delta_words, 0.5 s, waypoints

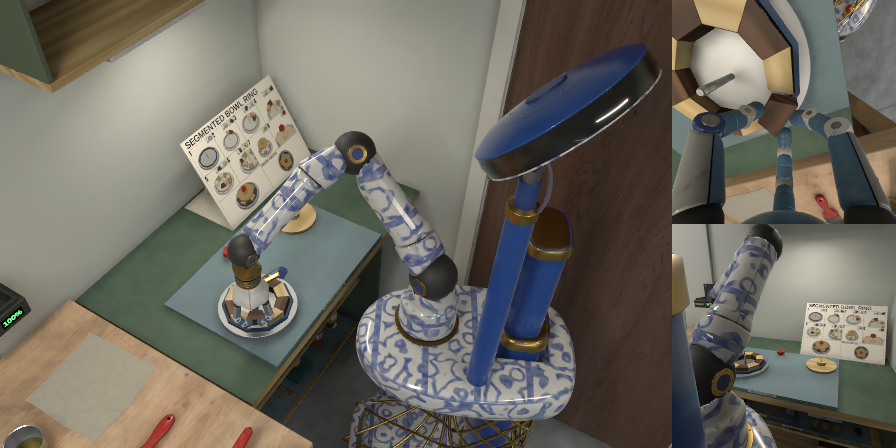R -208 1301 979, 0 100 2, 9 2 -100, 27, tips 0 -34 147, 13 8 146, -13 8 146. Base. Camera 1380, 0 70 71, 100 1 0

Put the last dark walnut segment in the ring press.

R down 10 away 6 tipaway 0 close 15t500505499i500498499m500498499 B500500500
